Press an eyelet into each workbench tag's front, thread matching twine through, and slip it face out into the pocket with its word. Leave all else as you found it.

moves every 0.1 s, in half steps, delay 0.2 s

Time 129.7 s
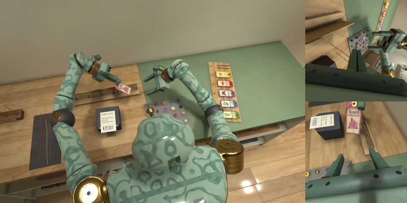C560 R502702392430572497473477593065e587706359 L461695393573567489564427479001e416665326

R607522513548436468500e547476498 L428486475523546532500
R608522513543434468500e546476497 L428486477523546532500
R608522513537432468500 L428486477525546531500
R608522513530428468500 L426486478525546531500
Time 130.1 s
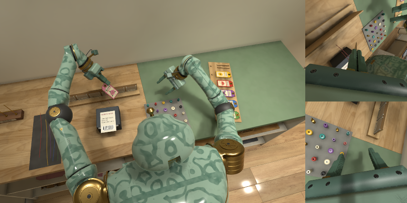C560 R524707395450587497430462560065e598701359 L446692388552583482566447447001e417655326

R608520513524424469500e552460496 L427486480523544532500
R609520514522422470497e560446493 L428486481523544532500
R609520514520424468500e561442491 L430484481523546532500
R608518513516424470500e554450485 L431482483523544530500
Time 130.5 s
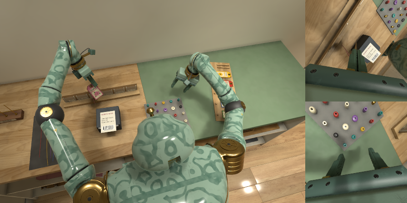C560 R547712397473596495404474507065e609692357 L431690384527595485553473419001e412647320

R610516512511422470500e547456483 L438486484521538526500
R609516514506422472500e543458483 L448486489518532523500
R608516513497420471500e536460483 L462490491513524516500
R608516513491422471500e527466487 L476492494509516512500
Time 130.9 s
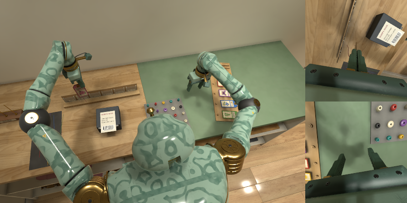C560 R570716400498600495413496452062e620683354 L417687381505600496530495405001e404642312

R608514513488422470497e525470486 L488496496
R608514511486422471500e520484486 L497498497501502502500
R605514514484424472500e517502484
R596514513485430474500
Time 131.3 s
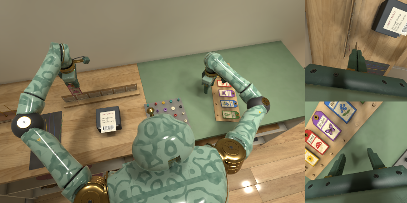C560 R590719403520598493446505416059e624678352 L414686381500600500523500403001e402641310

R575510511487444479500
R550504506492462486500
R525502503497482493500
hold
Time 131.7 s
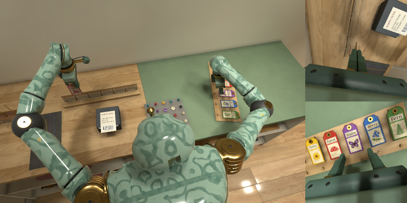C560 R609721405539592497492500400059e628680348 L414686381500600500523500403001e402641310

L500500500
hold
R499498498
hold
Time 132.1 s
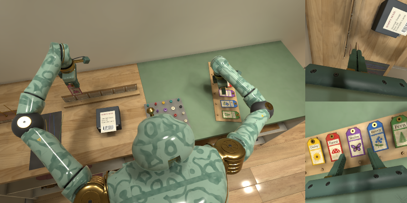C560 R610722405541591497494500400059e628681347 L414686381500600500523500403001e402641310

R497498499
hold
hold
hold
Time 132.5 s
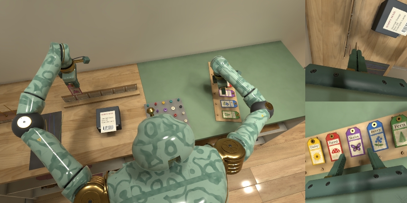C560 R610721405541591498494500400059e628680347 L414686381500600500523500403001e402641310

hold
hold
hold
hold
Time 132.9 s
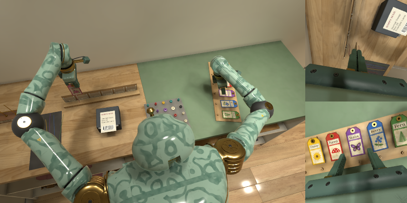C560 R610721405540591498494500400059e628680347 L414686381500600500523500403001e402641310

hold
hold
hold
L498500512501502502500
L498502527502502506500
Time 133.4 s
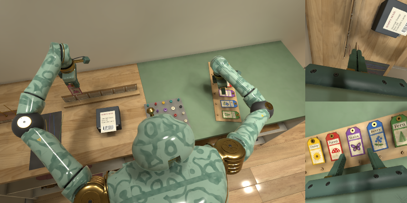C560 R610721405540591498494500400059e628680347 L414686381500600500523500403001e402641310

L499506535501500513500
L501508534500500517500
L503518525500500522500
L505530513501500523500
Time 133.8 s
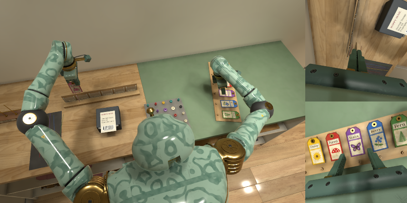C560 R609721405541591498494500400059e628680347 L414687385496600500523501403001e406641314

L509540505499500524500
L511544500497498520500
L509538501498498516500
L504530500499500509500
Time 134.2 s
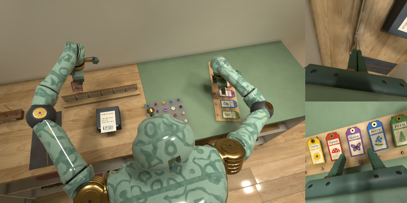C560 R610721405540591498494500400059e628680347 L415693389480598500522504403001e411642318

L501520504500500504500
L499514507
L500516506
L501522502
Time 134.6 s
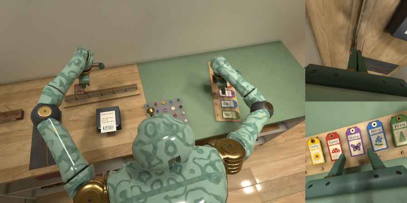C560 R609721405540591498494500400059e628680347 L416700390472596498523505403001e413645321

L504516500501500497500
L506506500502500495500
L500498500504502488500
L490498497504502479500
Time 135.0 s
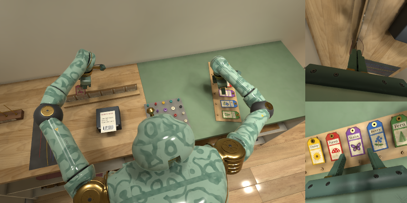C560 R609721405540591498494500400059e628680347 L416703391473596499523505403001e412648321

L488498498503502475500
L488500498502500478500
L490504497501500482500
L490508497500500485500
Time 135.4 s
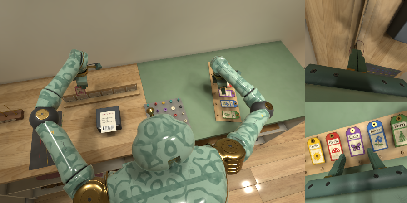C560 R609721405540591498494500400059e628680347 L415703390487599501522504403001e408650318

L493506499
L497500499501500497500
hold
hold
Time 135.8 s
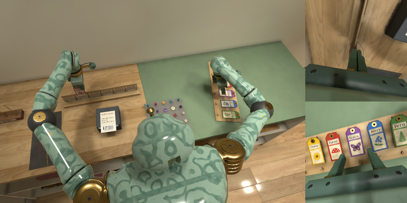C560 R610721405540591497494500400059e628680347 L413705390496600501523502403001e407651318

hold
L498504501499500498500
L497510499499500496500
L496520500498500494500
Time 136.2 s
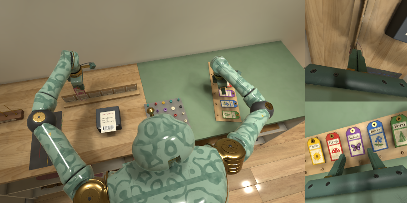C560 R610721405540591498494500400059e628680347 L413705390496600501523502403001e407652318

L496528500498500494500
L499530498
L499526498
L499520498
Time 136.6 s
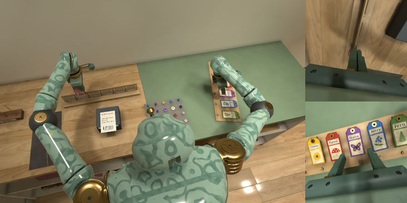C560 R610721405540591498494500400059e628680347 L412709391499600500523500403001e407654318

L500514500
hold
L501502497
hold
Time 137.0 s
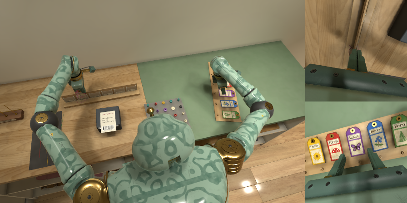C560 R610721405540591498494500400059e628680347 L412713391500600500523500403001e406656318

hold
hold
L499502498500500500514
hold
hold
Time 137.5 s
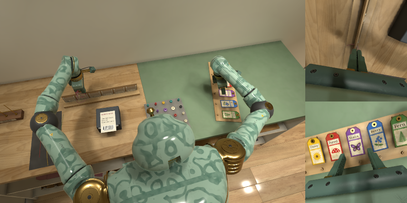C560 R610721405540591498494500400059e628680347 L412713390499600500523500403001e406656318

L502500499
L502496499
L502486499
L499474498
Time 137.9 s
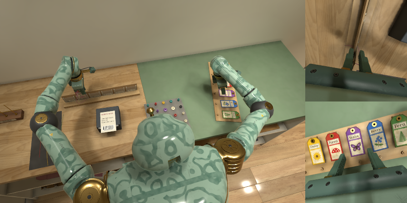C560 R610721405540591498494500400059e628680347 L412714390499600500523500403015e406657318

L499460498
L499450496500498500503
L487460479500484500500
L470476458500466500504
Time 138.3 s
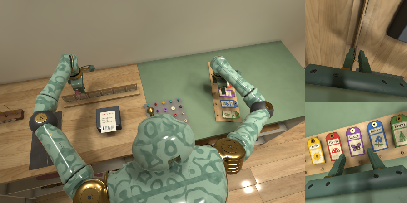C560 R610721405540591498494500400059e628680347 L412708390499600500523500403015e407653318

L450490429499444498500
R499498498 L438492411499428498504
L430496401500420500500
L429498399500416500505
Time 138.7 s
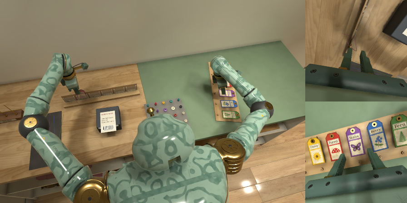C560 R610722405540591497494500400059e628680347 L406703382500600500545500410022e399651310

L431500398499416498500
L429500397499416498504
L429500397497416499500
L429504399498418501504
